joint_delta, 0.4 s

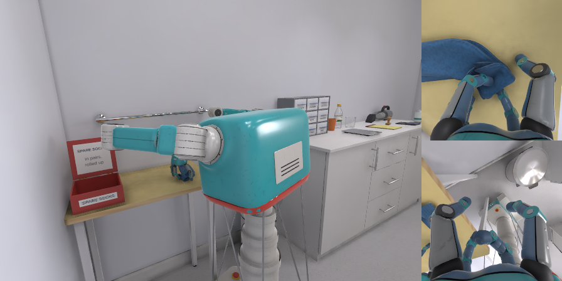R joints 77 56 -57 113 -89 99 68, 432 -195 97, 0 0 -100, -100 -7 0, 22, tips 0 -53 124, 41 0 123, 0 -17 79, -41 0 123. L joints 88 44 -82 113 -95 73 -80, 404 82 16, 3 -12 -99, -98 -21 0, 102, tips 0 58 123, 6 0 119, 0 -58 123, -12 0 121. Torso joints 306. Base. Camera -426 644 418, 72 -66 -22, -69 -73 -4

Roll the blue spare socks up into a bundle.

R499501500500500499498499t500500500i500500500m500500500r500500500 L508565509604509523557501t500500500i487500492m500500500r514500492 B500500500
